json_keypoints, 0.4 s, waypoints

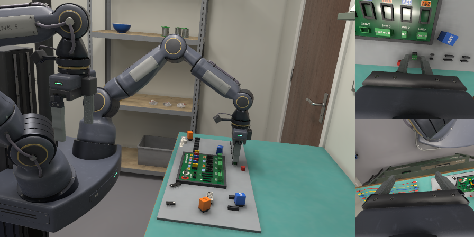R 219 -261 282, 0 0 -100, 0 100 0, 110. L 575 273 40, 0 0 -100, -10 100 0, 31. Base. Camera 571 -862 526, -19 93 -30, 97 22 7
{"right": {"points": [219.7, -260.7, 402.2, 219.4, -325.7, 282.2, 219.4, -195.7, 282.2]}, "left": {"points": [575.6, 273.1, 159.7, 572.9, 298.3, 39.6, 577.8, 247.5, 39.7]}, "base": [0.0, 0.0, 0.000]}

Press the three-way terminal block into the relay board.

{"right": {"points": [219.4, -260.4, 402.2, 219.3, -325.5, 282.3, 219.3, -195.5, 282.2]}, "left": {"points": [575.0, 273.0, 152.9, 572.3, 298.2, 32.8, 577.3, 247.4, 32.9]}, "base": [-0.1, 0.0, 0.000]}
